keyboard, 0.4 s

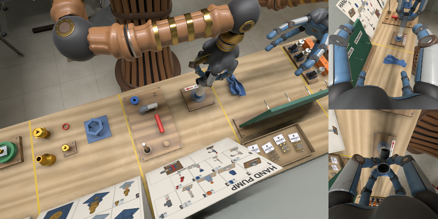R 196 594 350, 0 100 -1, 29 1 96, 32, tips 0 -25 178, 26 0 178, 0 26 178, -25 0 178. L 483 536 410, -63 59 -51, -78 -53 35, 195, tips 0 110 179, 110 0 179, 0 -110 179, -110 0 179. Camera 816, 3 95 32, 100 -3 0

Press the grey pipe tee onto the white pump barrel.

R> d1 r4 s1 x15
